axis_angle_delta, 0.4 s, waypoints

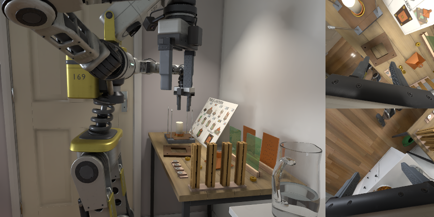R 268 -442 1183, 0 0 -100, 44 90 0, 110. L 356 320 1018, 0 1 -100, 73 -68 0, 54. Base. Camera 232 -939 1199, 1 99 -14, 100 0 2

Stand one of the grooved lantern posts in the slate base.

right position: 0.0 0.0 0.0
left position: 0.2 -15.1 -1.1; rotation: -0.03 0.03 -1.00 12.6; gripper: 5.1
base: 0.0 0.0 0.0
